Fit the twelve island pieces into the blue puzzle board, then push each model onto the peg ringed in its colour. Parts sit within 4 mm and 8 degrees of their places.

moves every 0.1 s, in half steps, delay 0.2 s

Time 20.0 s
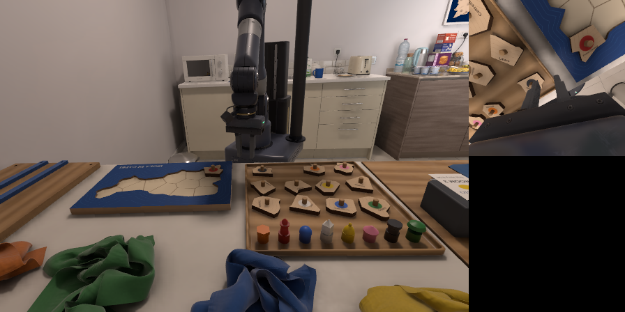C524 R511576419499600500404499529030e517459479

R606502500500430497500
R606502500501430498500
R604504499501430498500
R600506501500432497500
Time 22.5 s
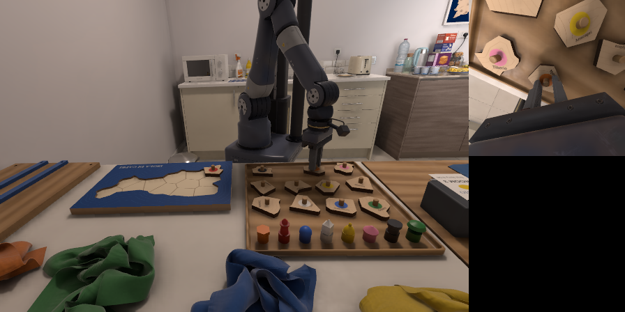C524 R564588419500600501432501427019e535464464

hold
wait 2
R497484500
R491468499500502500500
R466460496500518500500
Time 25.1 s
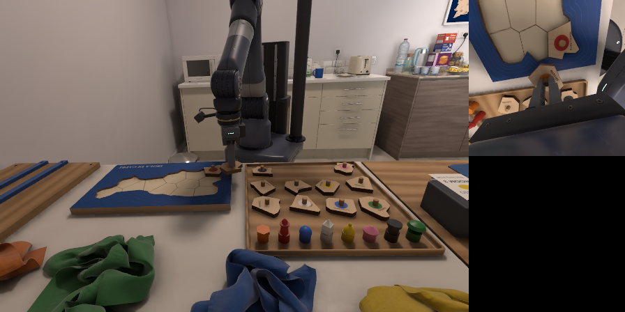C524 R495578407501600500495500600010e512462467

R440510491500536500500
R456512493500520500500
R475512497
R490506500
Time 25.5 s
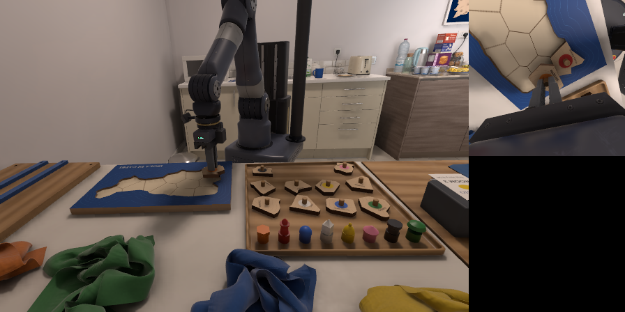C524 R481580404501600500530499595010e507464462

hold
R499500502
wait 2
R500502500
R501508498
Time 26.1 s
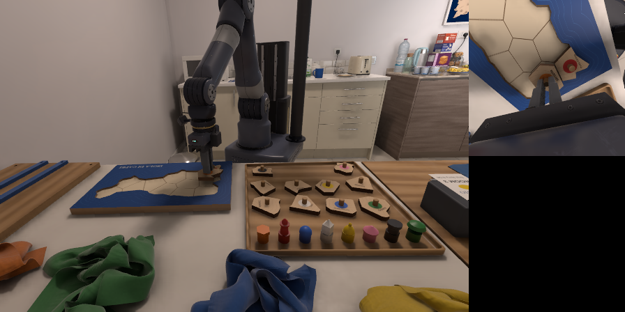C524 R479581404500600500531500595010e505465460

R501510498
R500510500
R499510502
R500510503
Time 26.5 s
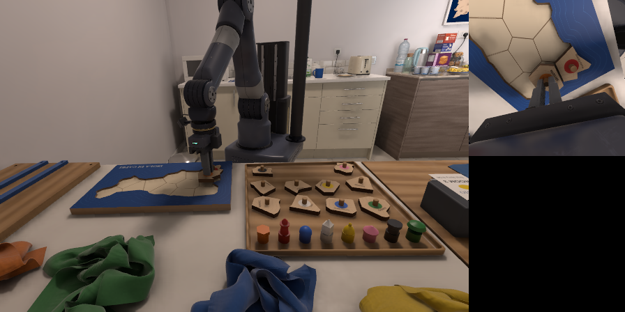C524 R479582403500600500531500595010e504465459

R502508501
R502506501
hold
R500502500
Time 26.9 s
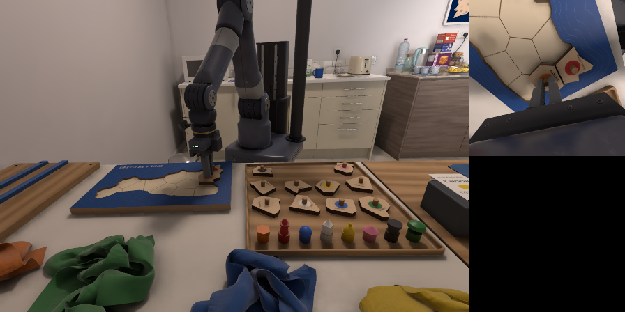C524 R479585404500600501531499595010e504466458

R500502500498500499511
hold
hold
hold
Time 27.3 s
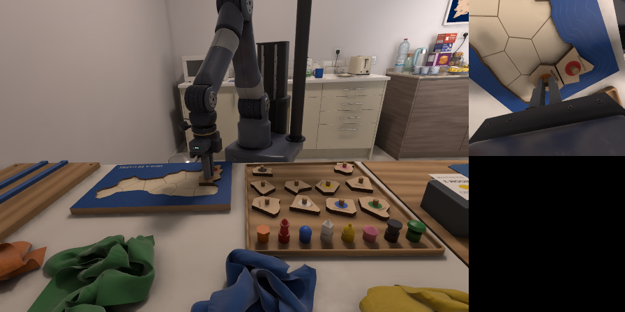C524 R479586404500600500531500595012e503466457

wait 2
R508488499500500500509
R520476492500496500500
R548472481500480500500
R573476471500462500500
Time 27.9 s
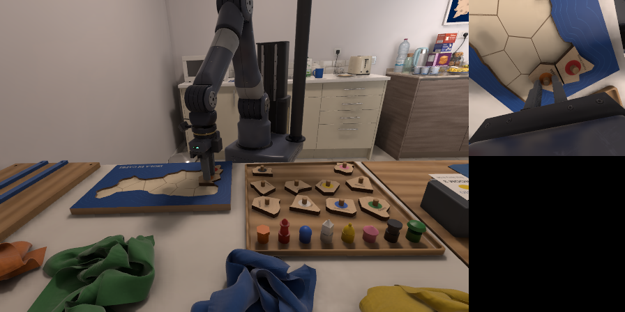C524 R480585403500600500531500595027e504466458

R589480465500446500500
R594486462500436500500
R598492459500432500500
R598496459498430499500
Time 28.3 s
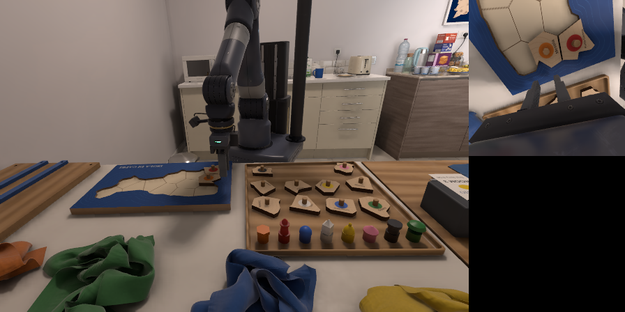C524 R494579397500600500505500600030e510465459

R601496459500430497500
R600498461500430497500
R598500459498430499500
R598500459498432499500
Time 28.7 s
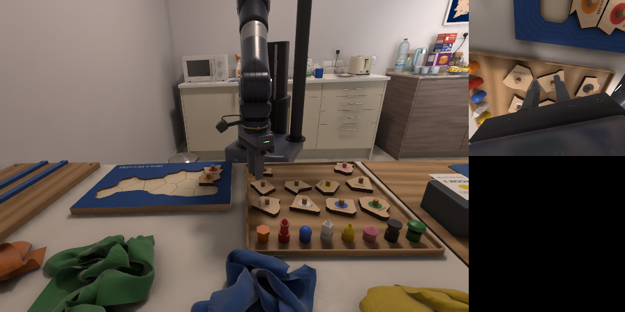C524 R516578389500600500454500589030e518466454

R601500459501432498500
R598502459501432498500
R595504460498432499500
R590504464498438499500
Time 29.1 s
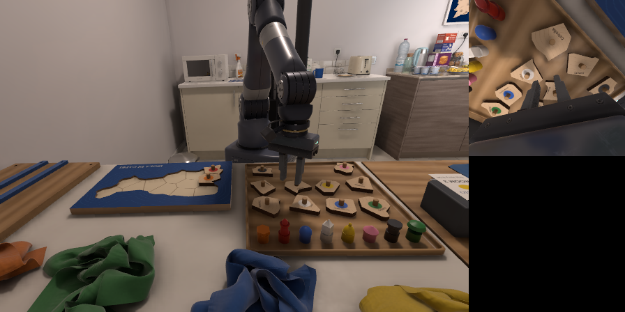C524 R539578380500600500416500554030e526470447

R578506470501454498500
R563510474501472498500
R542512483498486499500
R526512491
